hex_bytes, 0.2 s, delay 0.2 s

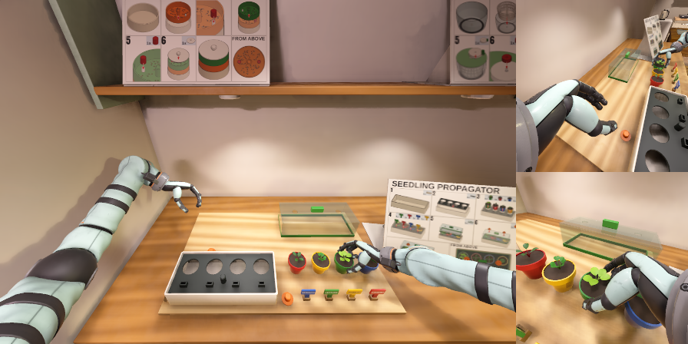R 285 534 342, -62 79 -1, -1 0 100, 37, tips 13 5 105, 13 74 106, 5 37 63. L -224 397 445, 44 76 -48, -64 -11 -76, 32, tips 12 -17 104, 18 -61 105, 4 -62 105. Base. Camera 597, 0 51 86, 100 0 0

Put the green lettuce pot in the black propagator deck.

800800800800800800BFC80D8317F380D7C27F48008017F3800800800800800800996800800800800800800800800800800800800
